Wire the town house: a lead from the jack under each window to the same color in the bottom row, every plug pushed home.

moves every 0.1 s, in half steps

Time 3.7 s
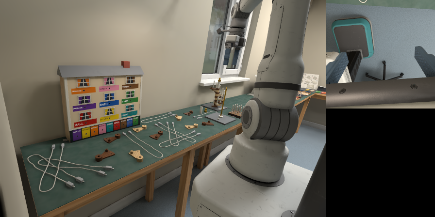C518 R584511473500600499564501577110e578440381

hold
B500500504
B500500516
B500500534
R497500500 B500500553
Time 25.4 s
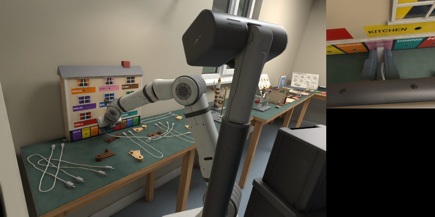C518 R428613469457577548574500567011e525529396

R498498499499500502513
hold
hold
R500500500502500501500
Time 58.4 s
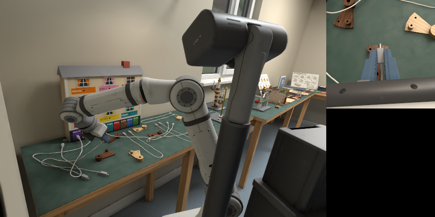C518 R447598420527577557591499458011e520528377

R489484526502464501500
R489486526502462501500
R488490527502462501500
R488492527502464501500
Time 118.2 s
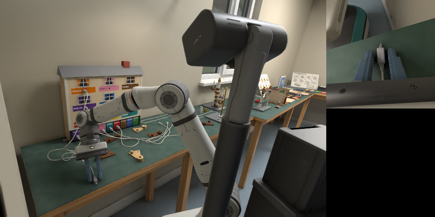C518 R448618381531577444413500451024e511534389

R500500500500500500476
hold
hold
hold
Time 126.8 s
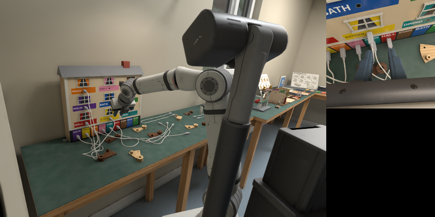C518 R449588470466577553584500554024e543521387

R590502545491534496500
R592508554491536496500
R589512560491536496500
R589510560493534497500
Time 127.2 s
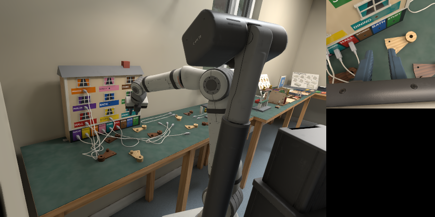C518 R469589482482582555595501530024e546521388

R591510561493532497500
R590512558493532497500
R588512557492530499500
R588510557492528499500
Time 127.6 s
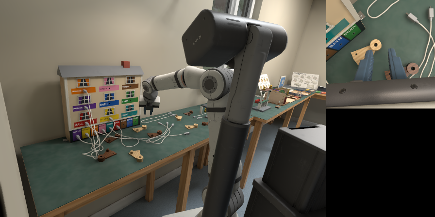C518 R488592495495585552600501508024e547521392

R590510558495526498500
R588512557496524498500
R588512557496522500500
R588510557496520500500
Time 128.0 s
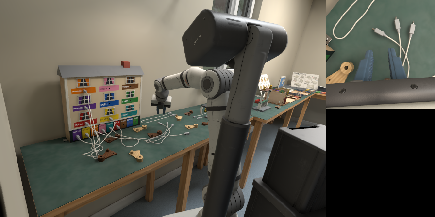C518 R507594507504587549600501491024e549522398

R588510557496520500500
R585514556496522500500
R571530547496522500500
R552548535496522500500
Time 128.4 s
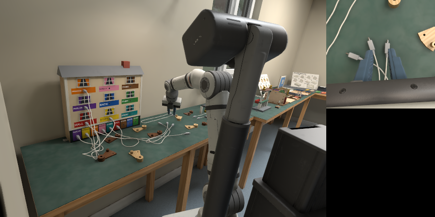C518 R524600518511589544597500475024e550525406

R531550518496520500500
R513540506497514501500
R503522499
R501508498500502500500
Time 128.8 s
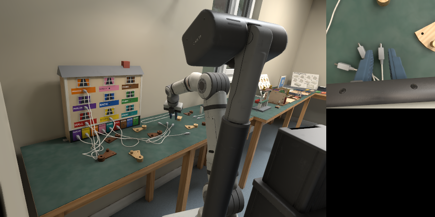C518 R527607520514590541594500467024e549527411

hold
hold
R499504502505500498500
R499512502511500494500
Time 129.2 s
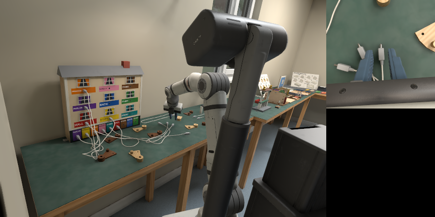C518 R527608520515589544594500467024e549527411

R500522500519502493500
R500528500523502493500
R497528501523502493500
R497524501519500493500
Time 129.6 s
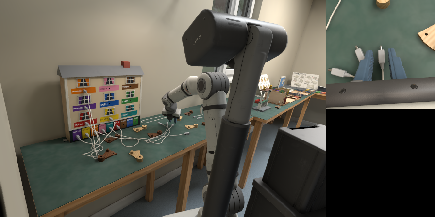C518 R527614520521580557594500465024e548526409

R498522499511500494500
R500520500507500499500
R500520500
R503518499
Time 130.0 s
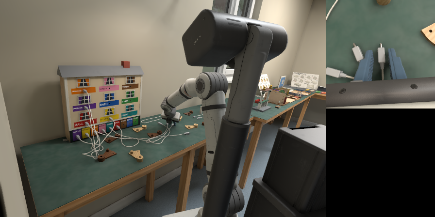C518 R526618520522577560594501466024e547527410

R500510500501500498500
hold
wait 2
R500500500500500500476
hold
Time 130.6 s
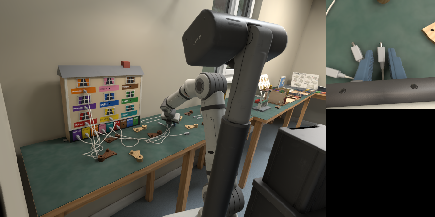C518 R526619520522576561594500465024e546527411

hold
hold
hold
hold
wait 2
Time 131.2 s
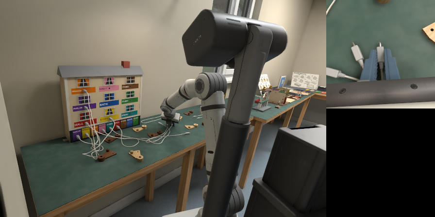C518 R526619520522576561594500466011e546527411

R497480492
R491458485499496502500
R480438476497488501500
R469430471496480500500
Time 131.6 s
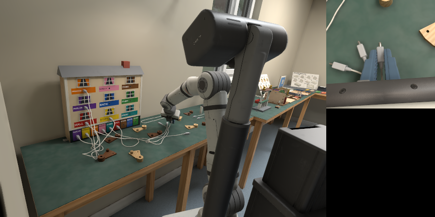C518 R524611517519577561595500469011e548525405

R458420466496472500500
R453416463495466502500
R452414461493462501500
R452414461494464499500
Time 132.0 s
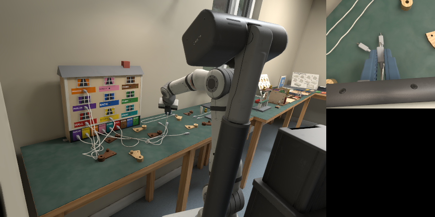C518 R515594509504580560600500493011e553521394

R453412463500472500500
R452420465506478501500
R444464464509476500500
R438514461508472501500
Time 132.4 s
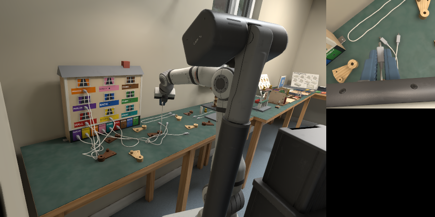C518 R504579501492578562599500512011e556519386

R436544462505466502500
R438554461502464501500
R440558462500462500500
R441558460500462500500
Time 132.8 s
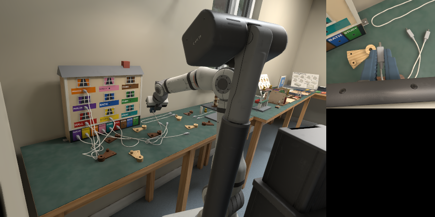C518 R490590493476576560593500538011e556519384

R441556460502462501500
R437558465502462501500
R439558479499468502500
R443556494499476502500
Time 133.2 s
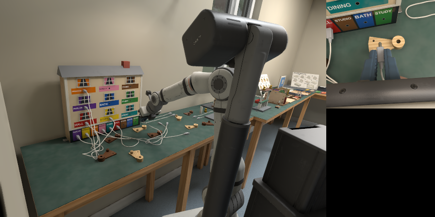C518 R477602486460575552580500561011e552520387

R449550510500484500500
R458542521500490500500
R467532525
R476524524
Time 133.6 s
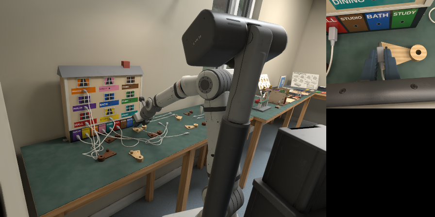C518 R468611490456575549574500567011e545523396

R487512514
R496504505
hold
hold
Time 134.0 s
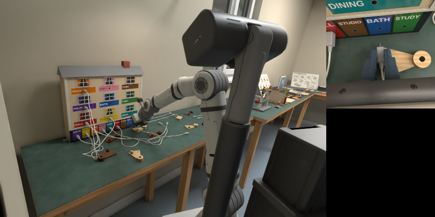C518 R466613491456575549574500567011e543524399

R493498510
R485498519502500501500
R482500520
R487498514502500501500
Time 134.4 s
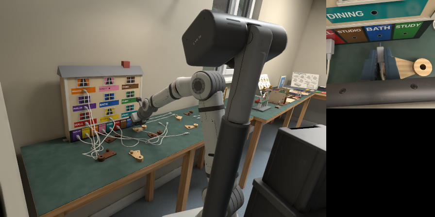C518 R464613495456575549574500567011e541525401

R488498512
R488498512
R488500512
R490500513
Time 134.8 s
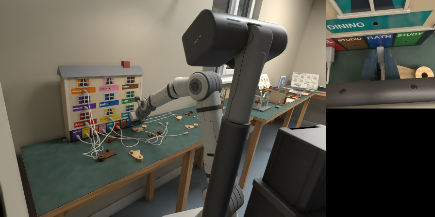C518 R461613497456575549574500567011e539526403

R485500518
R484500517
R484500517
hold
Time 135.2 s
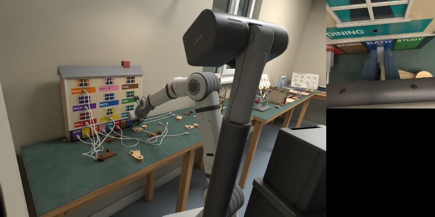C518 R460613498456576549574500567011e538527405

hold
R493498506
R497498501
R498498499
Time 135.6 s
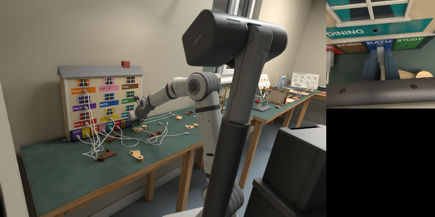C518 R460613498456575549574500567011e538527404

R498498499501500503513
hold
hold
hold
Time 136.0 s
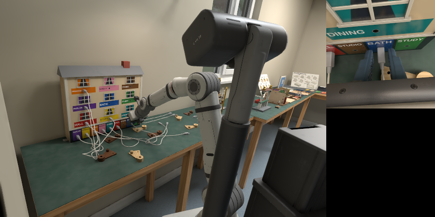C518 R460613498455575549574500567024e538526404

R503498497
R512484488
R521468477501502498500
R539454463497506497500
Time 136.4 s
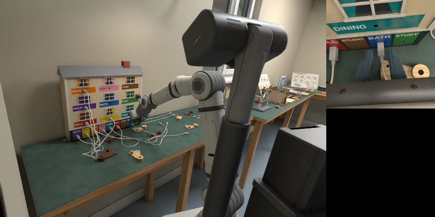C518 R463608495456575550575500566024e541525401

R551448459495512496500
R565444483496522498500
R570446516500532500500
R575456538498536499500
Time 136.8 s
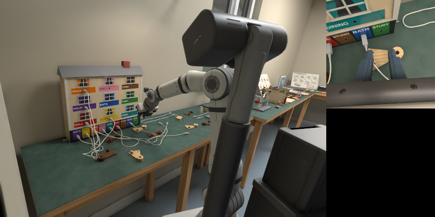C518 R477597493467576556586500551024e549521391

R576464545496538498500
R580474547493538497500
R582482546489536495500
R585488545487534494500
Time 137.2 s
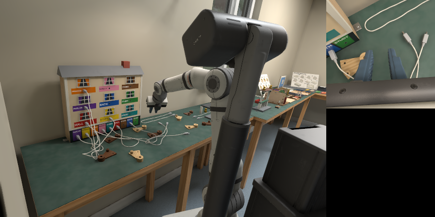C518 R495592503484581557597500526024e551521392

R583492544485534495500
R582492541484534497500
R577498539486534498500
R563516531486534498500
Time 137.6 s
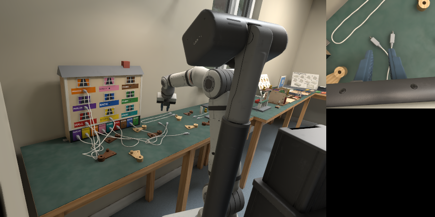C518 R512591512499587549600500501024e551522399

R545532522487532501500
R526540511491524500500
R512538503496516500500
R503524499498508499500
